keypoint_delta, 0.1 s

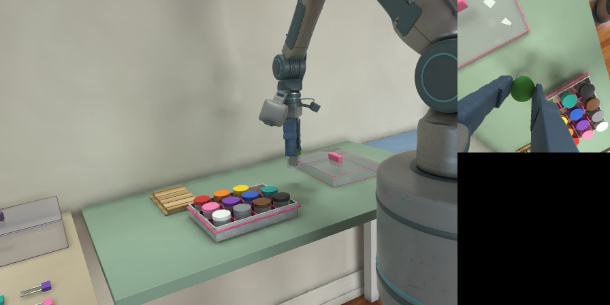R 151 360 1178, -5 99 -11, -37 -12 -92, 39. Base. Camera 482, -3 28 96, 100 10 0

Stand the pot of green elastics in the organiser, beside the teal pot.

R462489476497500494503501503 B500500500
